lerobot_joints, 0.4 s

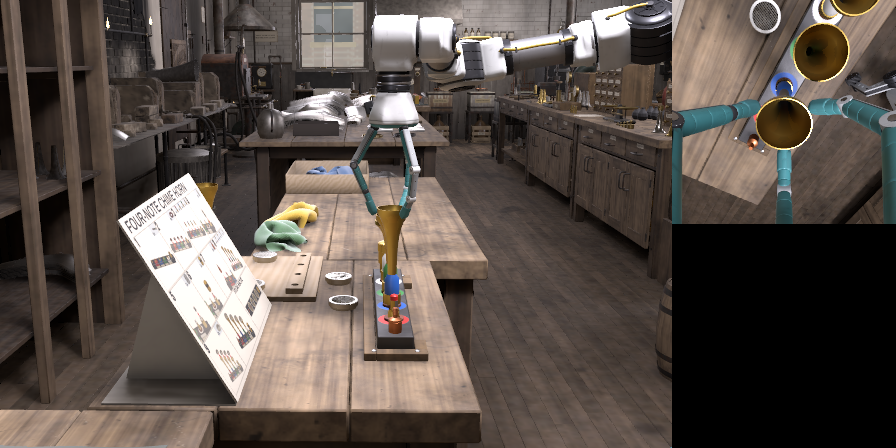R joints 55 72 -48 94 80 -98 -99, 516 -554 214, 0 0 -100, -44 90 0, 54, tips 0 -33 200, 29 17 200, -29 17 199. Torso joints 484. Base. Camera 1691 -31 471, -86 -47 -22, -48 88 -1
{"j1.pos": 55.2, "j2.pos": 72.3, "j3.pos": -48.5, "j4.pos": 94.5, "j5.pos": 80.3, "j6.pos": -98.3, "j7.pos": -98.5, "grip.pos": 31, "thumb_x.pos": 0.0, "thumb_y.pos": -33.2, "thumb_z.pos": 199.8, "index_x.pos": 29.3, "index_y.pos": 17.3, "index_z.pos": 199.5, "middle_x.pos": -29.1, "middle_y.pos": 16.9, "middle_z.pos": 199.4, "t1.pos": 484.0, "forward.pos": 0.0, "left.pos": 0.0, "turn_left.pos": 0.0}

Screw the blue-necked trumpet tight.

{"j1.pos": 55.3, "j2.pos": 72.1, "j3.pos": -48.6, "j4.pos": 94.3, "j5.pos": 79.9, "j6.pos": -98.7, "j7.pos": -99.0, "grip.pos": 19, "thumb_x.pos": 0.0, "thumb_y.pos": 0.0, "thumb_z.pos": 188.6, "index_x.pos": -10.0, "index_y.pos": -6.0, "index_z.pos": 184.0, "middle_x.pos": 9.9, "middle_y.pos": -6.0, "middle_z.pos": 183.9, "t1.pos": 484.0, "forward.pos": 0.0, "left.pos": 0.1, "turn_left.pos": 0.0}
